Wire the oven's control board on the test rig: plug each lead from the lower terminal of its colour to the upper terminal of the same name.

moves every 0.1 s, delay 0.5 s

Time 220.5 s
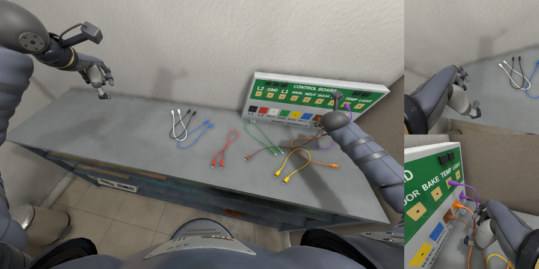C552 R644620352511580559598500482013t517527606i517567608m507543574r490540566l479540559e629587249 L429567346510599503523500403032t516487612i516423609m506456574r490460566l479461560e378565279 E498552

R476508463499494500500e492510464 L540533509504485493500t500497500e531522515
R480508469499495500500e492507470 L540533510505486494500t501496500e532521513
R483510475e493506477 L539533510505486494500t500499499i500503499r500500499l500500499e535523511
R488508484500499500500 L539534509505486494500t500499500i500501500e538524509
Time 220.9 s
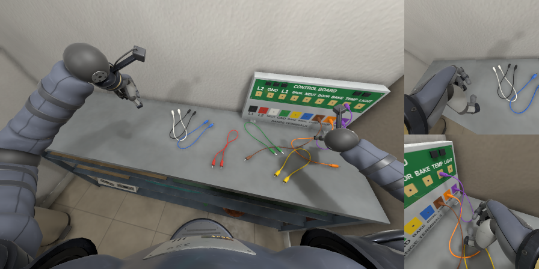C552 R632620334505581558600499493013t517527606i517567608m507543574r490540566l478539559e635577234 L447580350520598509544500410017t517476606i517431608m506456574r490460566l479461560e387574287 E498552

R494504493 L539534510506485495500t500499500e539523508
L540535510506485495500i500499500e541521506
L540535510506485495500r500500501l500500501
L539535511507485495500
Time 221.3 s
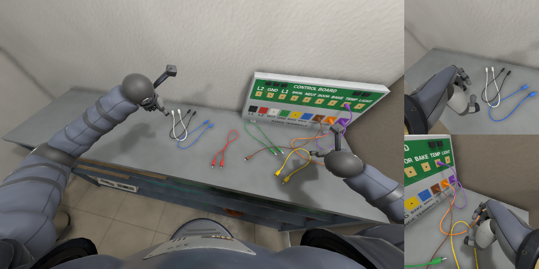C552 R622623319499582557600500502013t517527606i517567608m507543574r490540566l478539559e632580219 L464594354526594521562500422015t517475607i517433608m506456574r490460566l479461560e401584294 E498552

L538535511507485496500
L536535511507487497500
L534534512506490497500e541508498
L529531512503493498500e534503499
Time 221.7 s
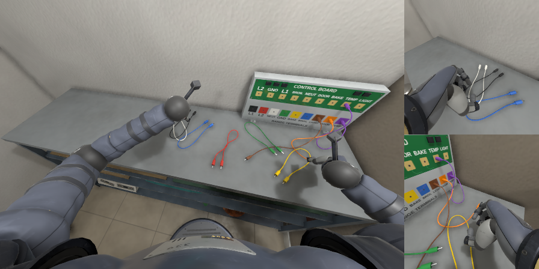C552 R619625315499582557600500503013t517527606i517567608m507543574r490540566l478539559e631582215 L481609359528590534578500437013t517473607i517434608m506456574r490460566l479461559e418594298 E498552

L522525512e527499500
L515520510e517496502
L509514508e509494504
L504508505e504495504
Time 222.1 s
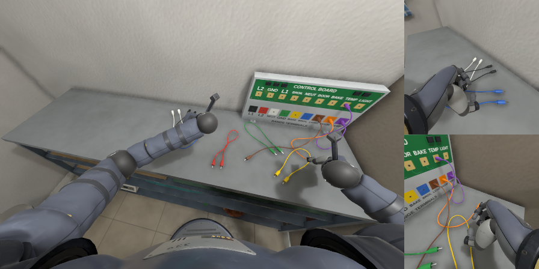C552 R619625315499582557600500503013t517527606i517567608m507543574r490540566l478539559e631582215 L498624364524584548589500455013t517473607i517433608m506456574r490460566l479461560e438602297 E498552

L501504502
L500501500501500500500
hold
L499499500500500500500
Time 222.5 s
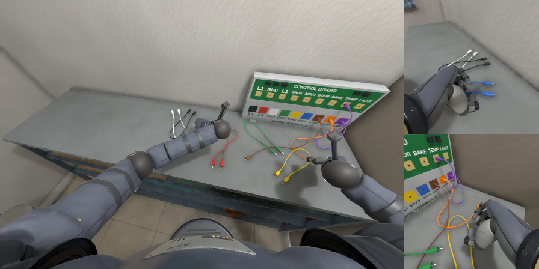C552 R618625315499582557600500503013t517527606i517567608m507543574r490540566l478539559e630582215 L508636369522582552592500461013t517473607i517433608m506456574r490460566l479461560e450602297 E498552

L499499500
hold
hold
L505505507e506493504
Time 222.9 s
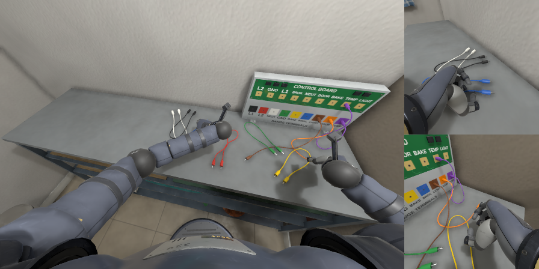C552 R619625315499582557600500503013t517527606i517567608m507543574r490540566l478539559e631581215 L509638371522582552592500461013t517473607i517433608m506456574r490460566l479461560e451601298 E498552

L509511513e512487507
L511512517500501500500e516485508
L511512516e517486507
L510511514e517487505
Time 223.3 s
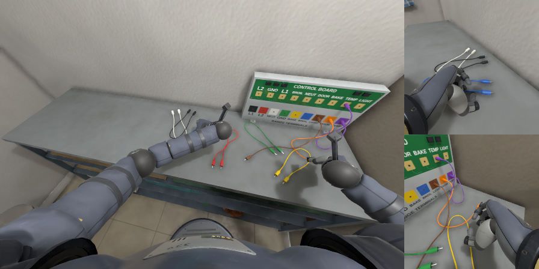C552 R619625315499582557600500503013t517527606i517567608m507543574r490540566l478539559e631581215 L509638371522582553592500461013t517473607i517433608m506456574r490460566l479461560e451601298 E498552

L507510511e515489503
L504508507e511494501
L502507504e507498499
L502506501
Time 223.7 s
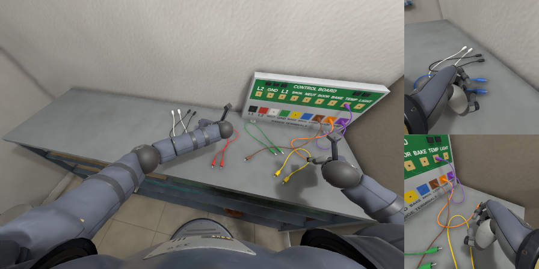C552 R619625315499582557600500503013t517527606i517567608m507543574r490540566l478539559e631582215 L512642375522582553592500460013t517473607i517433608m506456574r490460566l479461560e455597300 E498552

L503505499
L502505498
L502505499
Lr500500499
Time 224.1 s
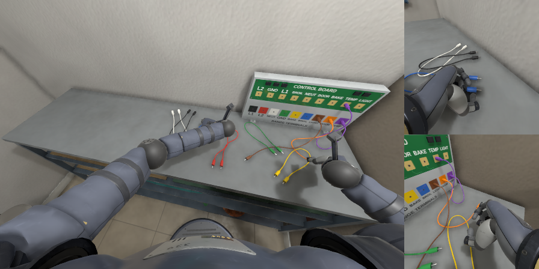C552 R619625315499582557600500503013t517527606i517567608m507543574r490540566l478539559e630582215 L515645380523582552592500460013t517473607i517433608m506456574r490460566l479461560e462592302 E498552

L501503499
hold
Lt500496500i500504500
Lt501495500i500501500
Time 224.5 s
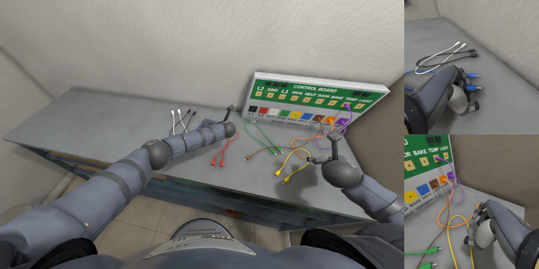C552 R619625315499582557600500503013t517527606i517567608m507543574r490540566l478539559e631581215 L516648380523582552592500460013t517473607i517433608m506456574r490460567l479461560e464592301 E498552

R500500500 Li500499500
Li500498500
Lt500499500
Lt500499500
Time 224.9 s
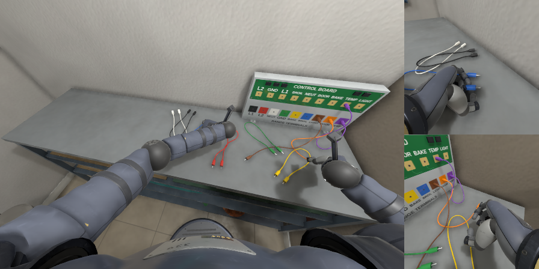C552 R619625315499582557600500503013t517527606i517567608m507543574r490540566l478539559e631582215 L517648380522582552592501460013t517473607i517433608m506456574r490460566l479461560e465592301 E498552

Lt500498500
hold
Lt500498500
hold
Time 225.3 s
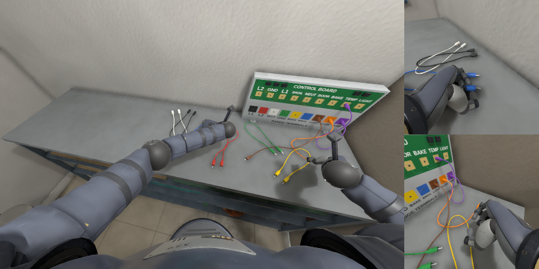C552 R619625315499582557600500503013t517527606i517567608m507543574r490540566l478539559e631582215 L517648380522582552591501460008t518468607i517433608m506456574r490460566l479461560e465592301 E498552

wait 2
Lt500503499i500501499
Lt500501499i500504499m500500499r500500499l500500499
Lt499498500i500505500m500501500r500501500
Lm500500501
Lt500501500i500500501m500500501
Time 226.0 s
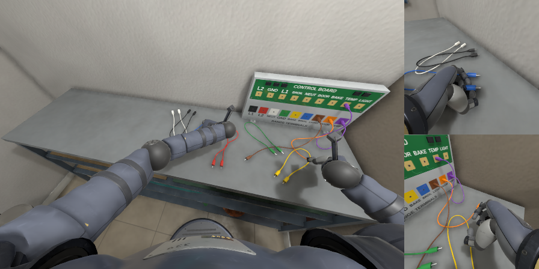C552 R619625315499582557600500503013t517527606i517567608m507543574r490540566l478539559e631582215 L517648380522582552591501460005t518465607i517433608m506456574r490460566l479461560e465592301 E498552

Lt501499498i501503498m500500499r500500499
Lt501496497i501506497m500500497r500500497l501500497
Lt501493497i501508497
Lm500500497r501500497
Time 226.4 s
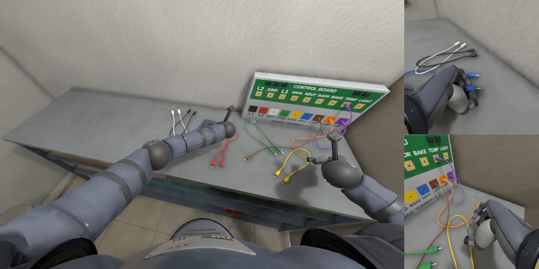C552 R619625315499582557600500503013t517527606i517567608m507543574r490540566l478539559e631582215 L517648380522582552591501460004t517466606i518436608m506457574r490460566l478461559e465592301 E498552

Lm500500497r501500497l501499498
Lm500500497l501499498
Lt501494497m500500497r500500497l500500498
Li501506497m500500497r500500497l500500498
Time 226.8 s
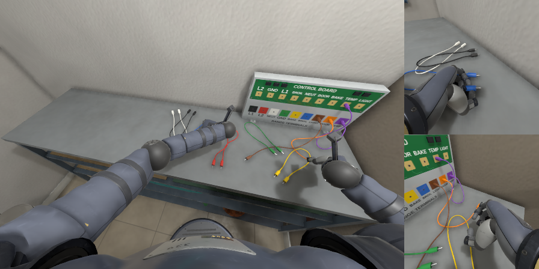C552 R619625315499582557600500503013t517527606i517567608m507543574r490540566l478539559e631582215 L516648380522582552592501460003t517465605i518438607m506457572r490460565l479461558e465592301 E498552

Lt501492495i502508496m500500497l500500498
L502500499t502483490i503516491r500500497l500499498
L502498499t503475482i505524483m500499498r500499498
L501494500t504474481i504525482m500499498r500499498l500499499
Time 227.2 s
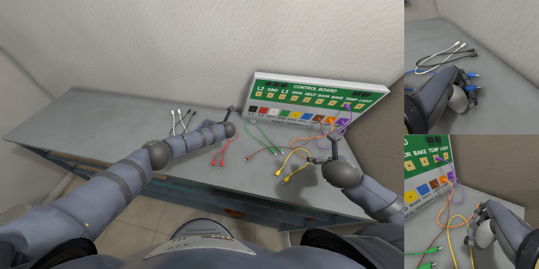C552 R619625315499582557600500503013t517527606i517567608m507543574r490540566l478539559e631582215 L516648380522582552591501460001t518464606i518439607m507457569r490460562l479460555e465592301 E498552

L500490500t504475482i503523484m500499498r500499498l500499499
L499486500t503479486i503520488m500499498r500499497l500499498
L499484500t503483490i503517491m500499497
L499484500t502487492i502513493r500499498l500499498
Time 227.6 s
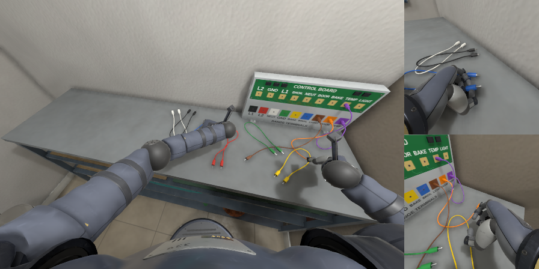C552 R619625315499582557600500503013t517527606i517567608m507543574r490540566l478539559e631582215 L517648380523582552591500460000t518463605i520440606m507457566r490460559l479459553e465592301 E498552

L500487500t502489494i502512494
L500492500t501488493r499498499
hold
L500499500m500500501l500501501
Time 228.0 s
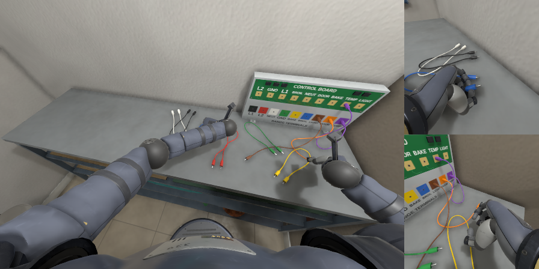C552 R619625315499582557600500503013t517527606i517567608m507543574r490540566l478539559e631582215 L517644380523582552592500460000t517462605i519440607m507455563r490458557l478458551e463592302 E498552

hold
hold
hold
L499493498
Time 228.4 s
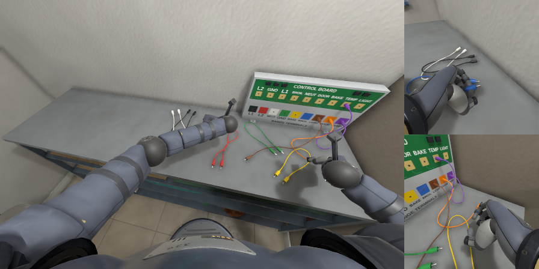C552 R618625315499582557600500503013t517527606i517567608m507543574r490540566l478539559e630582215 L517639380523582552592500460001t518463605i518440607m507455561r490457555l478457550e462590303 E498552

L498487496500501500500
L496485494500506500500e478496506
L494486491500511500500e468497506
L492489490500515500500e463499504
L493493490500518499500e462500502
L493495490500519500500e462499501
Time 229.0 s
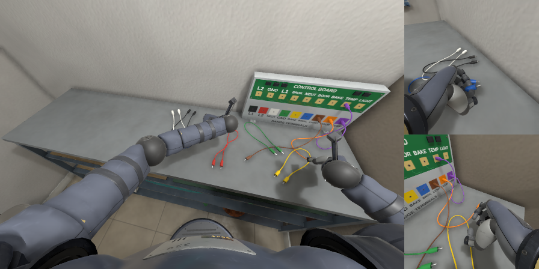C552 R618625315499582557600500503013t517527606i517567608m507543574r490540566l478539559e630582215 L517637380523582552592500460001t518463605i518440607m507455562r490456555l478458550e461590303 E498552

L493496490500519500500e464498500
L493496490500518500500e466497498
L493497490500518500500e467496497
L493498489500519500500e468495496
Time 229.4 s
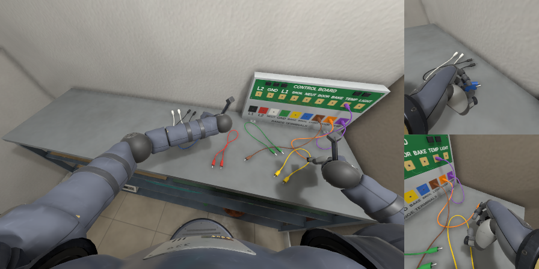C552 R618625315498582557600500503013t517527606i517567608m507543574r490540566l478539559e630582215 L515632376530582549585500447001t518463605i518440607m507455562r490456555l478458550e450589305 E498552

L493498489500519500500e469494495
L493498489500518499500e470493495
L493500488500518499500
L493500488500519500500
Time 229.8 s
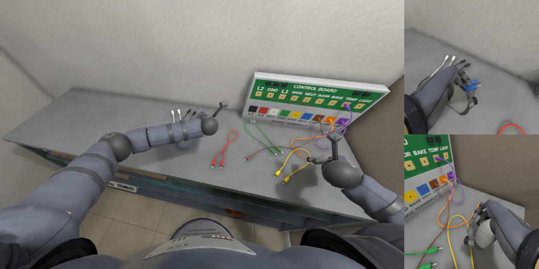C552 R618625315498582557600500503013t517527606i517567608m507543574r490540566l478539559e630582215 L512630371543582537565500424001t518463605i518440607m507455562r490456555l478458550e434588305 E498552

L494499489500519500500
L494500489499519500500
L494501489499519500500
L493502489500518500500t501487493i503514492m500500501r500500501e481484496
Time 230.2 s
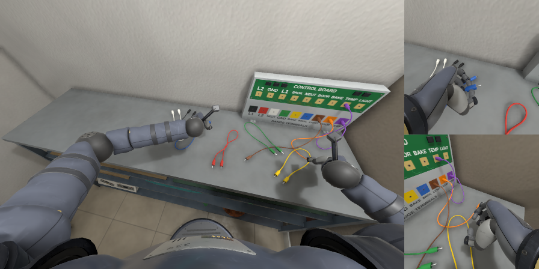C552 R619625315499582557600500503013t517527606i517567608m507543574r490540566l478539559e631581215 L510629366552582524542500409001t518463605i518440607m507455562r490456555l478458550e421585304 E498552

L494501489500518500500t500488494i502512493
L494502489500519500500t501487493i503514492
L494502489500519500500
L494502489500518500500t501488493i503512493
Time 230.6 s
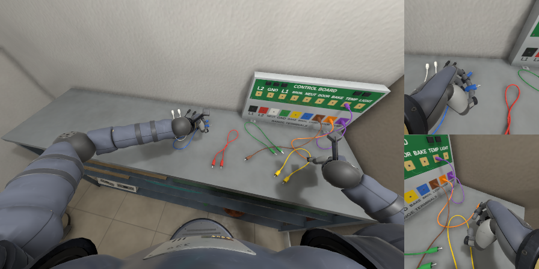C552 R619625315499582557600500503013t517527606i517567608m507543574r490540566l478539559e631581215 L507629360557582508514500401001t518463605i518440607m507455562r490456555l478458550e410582301 E498552

L494503489499518500500
L495503489499517500500e503466510
L496502491500516500500t501486492i500513492e506467510
L495503492500514500500t502482489i500517489e503479505
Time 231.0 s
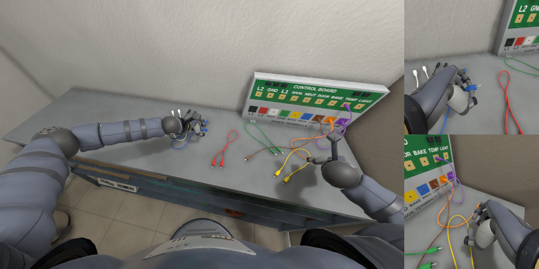C552 R619626315499582557600500503013t517527606i517567608m507543574r490540566l478539559e631582215 L505631355557582493487500401001t517463605i518440607m506455563r490456556l478458551e403575300 E498552

L495503493500513500500t502486492i500514492m500500499r500500499e498498499
L496503492500514500500t503488493i501512493e494516494
L497503490500516500500
L496504489500518500500
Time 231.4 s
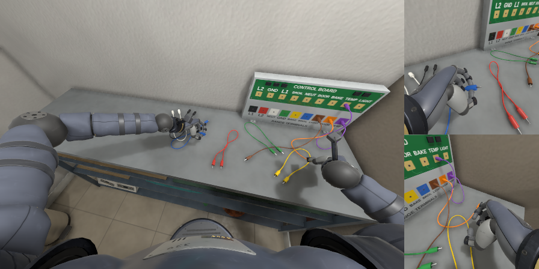C552 R619625315499582557600500503013t517527606i517567608m507543574r490540566l478539559e631581215 L502632349553582478462500407000t517463605i522440607m506455563r490456556l478458551e402564302 E498552

L495505489500519500500
L496506489500519499500
L497506489500519499500
L496506489500519500500
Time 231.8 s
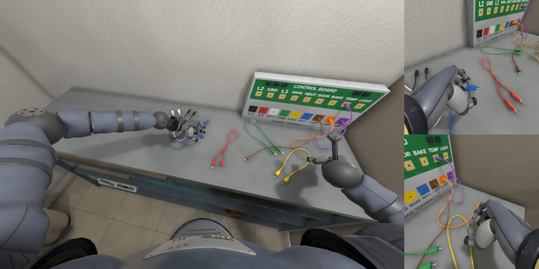C552 R619625315499582557600500503013t517527606i517567608m507543574r490540566l478539559e631581215 L500633346547582468444500417001t517463605i519440607m507455562r490457555l478458550e402562302 E498552

L496506490500518500500
L496507490500518500500
L497508490500519500500e515505506
L497509490500519500500e517504507
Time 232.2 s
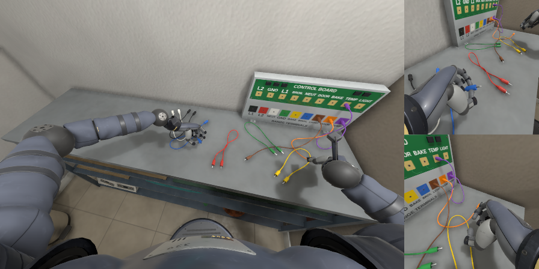C552 R619625315499582557600500503013t517527606i517567608m507543574r490540566l478539559e631581215 L498635341537582456424500435001t517463605i520440607m507455562r490457555l478458550e401573299 E498552

L497512490500516500500e515506505
L496518489500512500500e511508502
L496518491500507501500e507508500
L497515495
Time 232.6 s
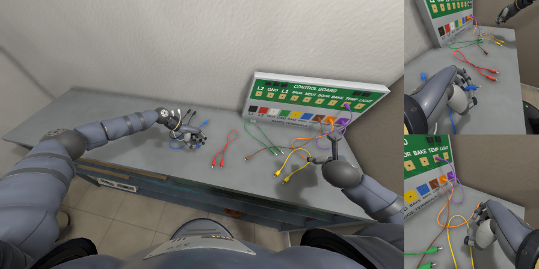C552 R619625315499582557600500503013t517527606i517567608m507543574r490540566l478539559e631581215 L496638336524582448409500458001t517463605i520440607m507455562r490457555l478458550e406578300 E498552

L499510498
hold
L500501500
hold
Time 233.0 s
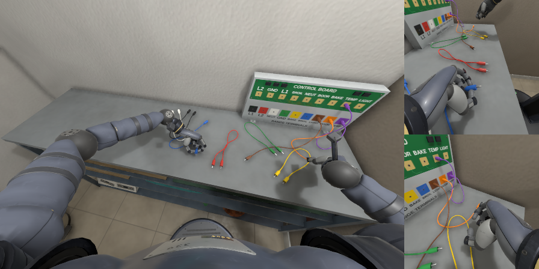C552 R618626315499582557600500503013t517527606i517567608m507543574r490540566l478539559e630582215 L494644331513582444402501479001t517463605i520440607m507455562r490457555l478458550e412581302 E498552

Lt502489494i501511494m500500501
Lt501495498i500505498
Lt500501500i500500501m500500499
Lt500502500i500499500m500500499
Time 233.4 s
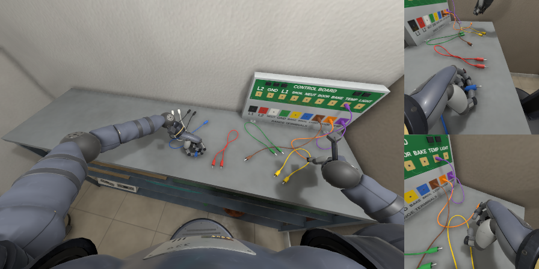C552 R619625315499582557600500503013t517527606i517567608m507543574r490540566l478539559e631582215 L494648331511582444402500480001t517463605i520440607m507455562r490457555l478458550e413583302 E498552

Lt500503499i500498499
Lt500503501i500496499
Lt500507502i499494500m500501504r500501502l500501501
Li498496500m500501506r500502506l501502505
Lt500504500i498498500m500500507r500502504l501501504
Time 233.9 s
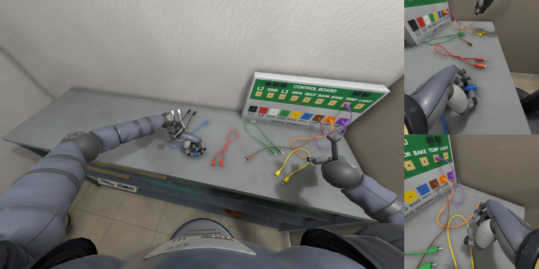C552 R619625315499582557600500503013t517527606i517567608m507543574r490540566l478539559e631582215 L493648331511582444402500480002t517464606i519439608m507455562r490457555l478458550e413583302 E498552

Lm500500506r500503504l501501506
Lm500500505r500502504
L499495502m500501505l501501504
L499488504l500500502
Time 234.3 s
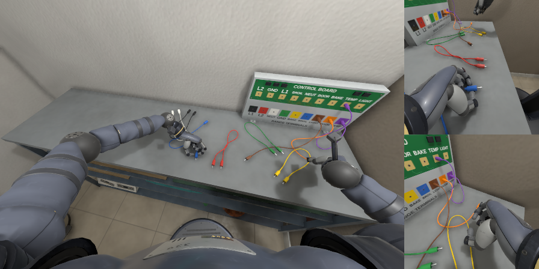C552 R619625315499582557600500503013t517527606i517567608m507543574r490540566l478539559e631582215 L493648331511582444402500480009t517469607i519435607m507455562r490457556l478458551e413583302 E498552

L498483509r500500502
L497481514l500500501
L497483517r500499502
L497486518
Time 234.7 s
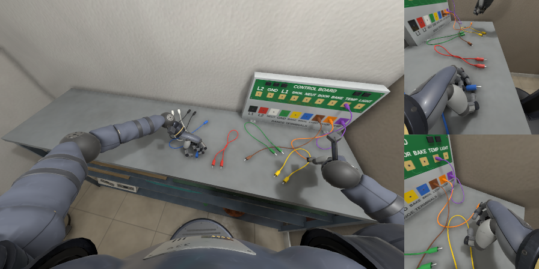C552 R619625315499582557600500503013t517527606i517567608m507543574r490540566l478539559e631582215 L493648331511582444402500480013t517473607i517433607m507456571r490460562l478460557e413583302 E498552

L497489516
L497492513
L498496508
hold
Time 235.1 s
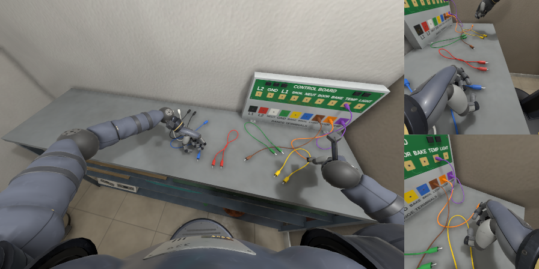C552 R619625315499582557600500503013t517527606i517567608m507543574r490540566l478539559e631582215 L493642334511582444402500480013t517473607i517433607m507456574r490461565l478461559e413580303 E498552

hold
hold
hold
hold
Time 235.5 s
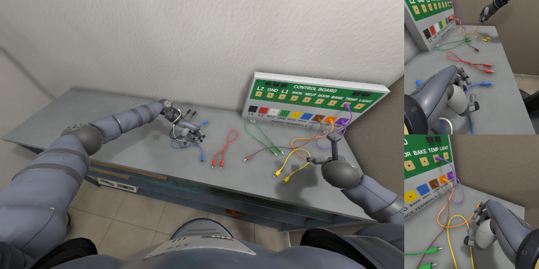C552 R618626315499582557600500503013t517527606i517567608m507543574r490540566l478539559e630582215 L491637341511582444402500480013t517473607i517433607m507456574r490460566l478461560e416578305 E498552

hold
hold
hold
hold
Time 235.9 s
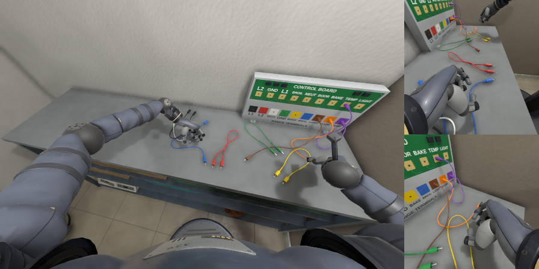C552 R619625315499582557600500503013t517527606i517567608m507543574r490540566l478539559e631582215 L491636342511582444402500480013t517473607i517433607m507456574r490460566l478461560e417578305 E498552

R489497503500499500500 L493494496500498499500e486494496
R478495508500497500500 L487489492500494499500
R471495514500491500500 L483489491500488500500
R468496519500485500500e507492524 L482493490500484500500
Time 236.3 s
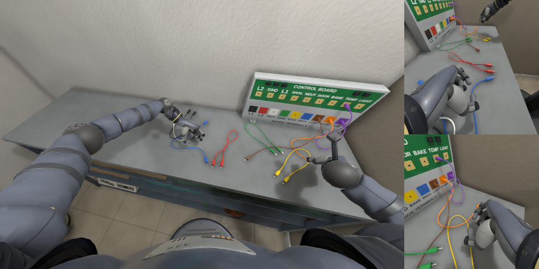C552 R619625315499582557600500503013t517527606i517567608m507543574r490540566l478539559e631582215 L491636342511582444402500480013t517473607i517433607m507456574r490460566l478461560e417578305 E498552

R469498521500482500500e507489524 L481494488500482500500
R471499521500481500500 L481494488500482500500
R473499519500481500500 L481494488500481500500
R473499518500481500500 L481494487500481500500
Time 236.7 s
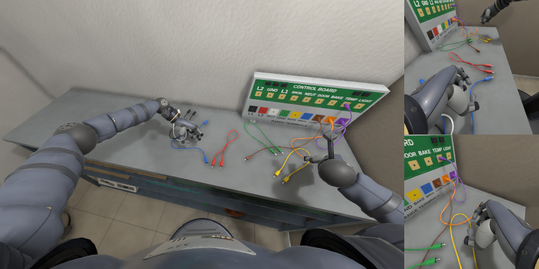C552 R614625316497582557600500505013t517527606i517567608m507543574r490540566l478539559e631581219 L488634340514582444403500476013t517473607i517433607m507456574r490460566l478461560e411576304 E498552

R472500517500481501500 L480495487500481499500e469486472
R471500516500481501500 L480495487500481500500
R471500515500480500500 L480496487499481500500
R471500514500480500500 L480496487499481500500
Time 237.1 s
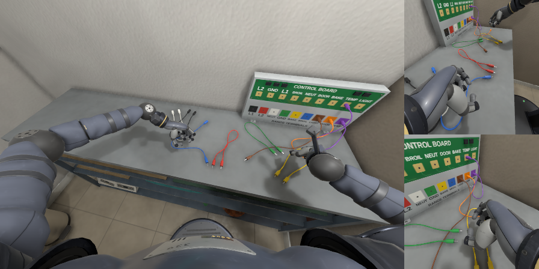C552 R602624324486582555597499525013t517527606i517567608m507543574r490540566l478539559e634578229 L482631336526582449411500455013t517473607i517433607m507456574r490460566l478461560e394573294 E498552

R471500514500481500500 L480496488500481500500
R470500512500481501500 L481496487500481500500
R470500511500481501500 L481496487500481500500
R471500510500481500500 L482497487500482500500
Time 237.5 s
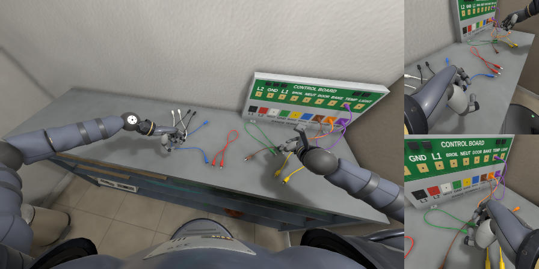C552 R588624332469582548584500554013t517527606i517567608m507543574r490540566l478539559e635578235 L473629331540582460429500429013t517473607i517433607m507456574r490460566l478461560e381567282 E498552

R471500509500481500500 L483497487499482500500
R472500508500481500500 L483498488499483500500
R472501507500481500500 L481499488500487500500
R472501506500481500500 L481500488500491500500
